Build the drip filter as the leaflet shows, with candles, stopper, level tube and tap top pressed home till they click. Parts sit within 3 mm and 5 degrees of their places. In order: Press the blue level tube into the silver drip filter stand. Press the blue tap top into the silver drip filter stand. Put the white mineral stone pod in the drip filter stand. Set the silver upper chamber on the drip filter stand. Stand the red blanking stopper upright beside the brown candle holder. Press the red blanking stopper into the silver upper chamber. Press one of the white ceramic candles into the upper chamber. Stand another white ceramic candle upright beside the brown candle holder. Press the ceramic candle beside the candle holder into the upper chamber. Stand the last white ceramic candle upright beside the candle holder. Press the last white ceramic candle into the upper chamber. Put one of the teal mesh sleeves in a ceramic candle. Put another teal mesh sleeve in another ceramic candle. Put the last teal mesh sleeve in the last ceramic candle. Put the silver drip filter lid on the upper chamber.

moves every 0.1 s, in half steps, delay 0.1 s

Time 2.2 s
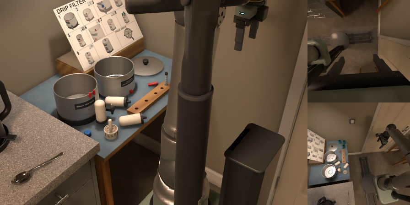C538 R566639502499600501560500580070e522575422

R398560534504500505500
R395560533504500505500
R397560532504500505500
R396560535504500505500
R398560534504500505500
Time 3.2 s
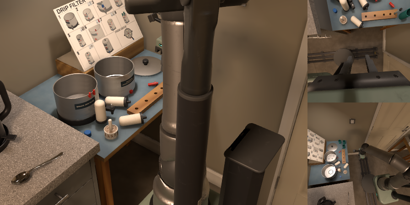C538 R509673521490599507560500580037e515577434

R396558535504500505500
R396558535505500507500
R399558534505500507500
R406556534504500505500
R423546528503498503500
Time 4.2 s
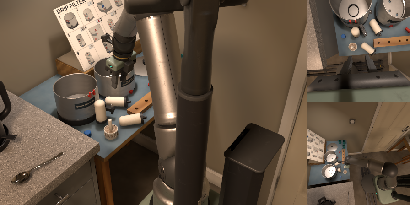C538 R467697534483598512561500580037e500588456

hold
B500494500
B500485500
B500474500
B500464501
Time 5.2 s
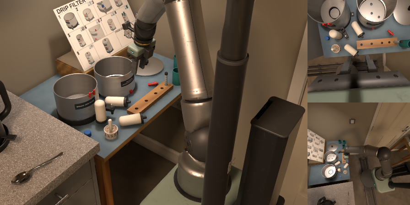C538 R486697560483598512560500580037e517588479

B500436501
B499437501
B499440501
B500444501
B500450501
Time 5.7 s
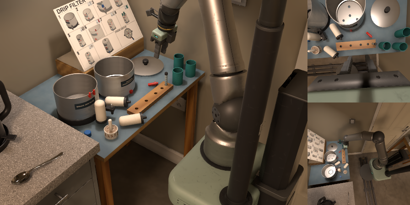C538 R509697590483598512560500580037e542588512

B500458501
B500468500
B500478500
B500488500
hold
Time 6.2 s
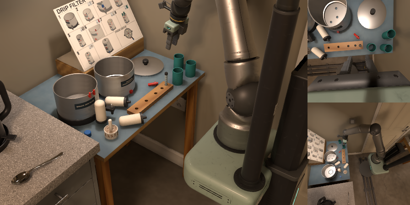C538 R518697603483598512560501580037e552588525

hold
R496524501 B500500500
R493550509
R488574513
R485586512
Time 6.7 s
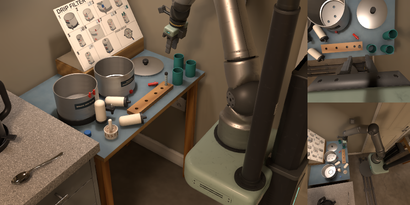C538 R517705605483598512560500580037e550591529

R485592512
R488586513
R491566510502502499500
R494544506
R496522501
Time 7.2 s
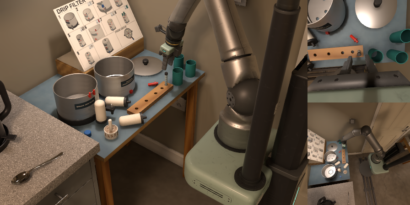C538 R513727607484598512560500580037e545602542

hold
hold
hold
R499524503
R497546503
R495546504
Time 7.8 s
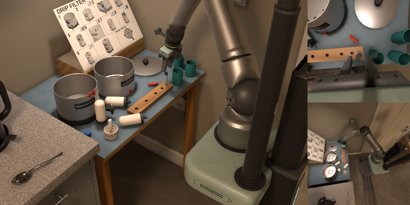C538 R513732608484598513560500580037e544607546

R497534503
R499520503
hold
hold
R499500498500500500463
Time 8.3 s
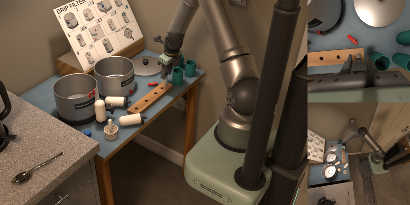C538 R512739609484598513560500580037e543610549

hold
hold
hold
hold
hold
R500470500
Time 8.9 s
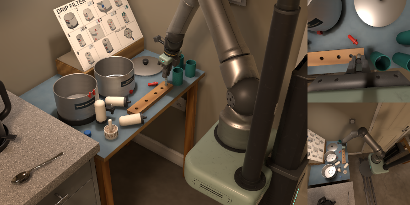C538 R512739608484598513560500580013e543610548

R500438500
R491414493500498500500
R477406483498494501500
R454418466500488500500
R431444450500484500500
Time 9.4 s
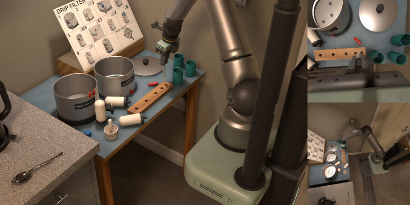C538 R509719606483598512558500582013e544600539

R415474439500482500500
R408496433500480500500
R407506431500480500500
R408508433498478501500
R408508433498478501500
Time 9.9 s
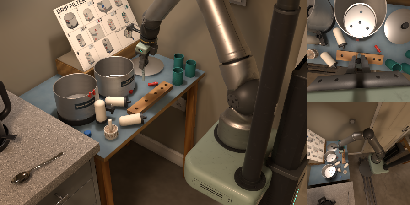C538 R484714588481598509542500591013e536596529

R408508433500480500500
R408506433500480500500
R410506432500480500500
R413508433500480500500
R416506437501480502500
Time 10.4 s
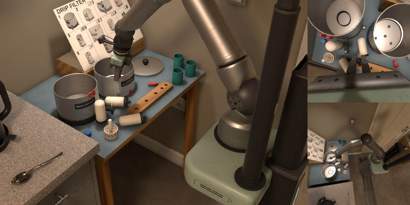C538 R456717567480598504520500598013e522599523

R434506451501486502500
R456504467500490500500
R477502483
hold
hold
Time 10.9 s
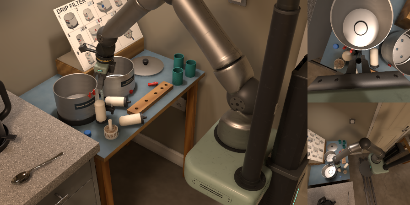C538 R446718559480598503512500599013e516602520

hold
R501512502
R503526501
R503528501498500501500
R500524500
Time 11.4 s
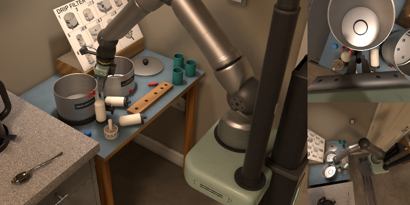C538 R446722559479598502512501599013e515604522

R500520500
R497520499
R499518498
R500520500
R500522500
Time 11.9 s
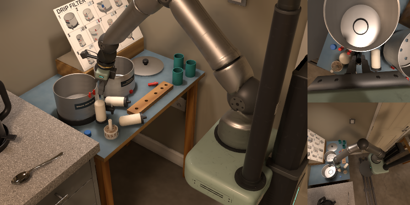C538 R446725559479598502512501599013e514606523

R500518500
R500508500
R502498499
R502494499
hold
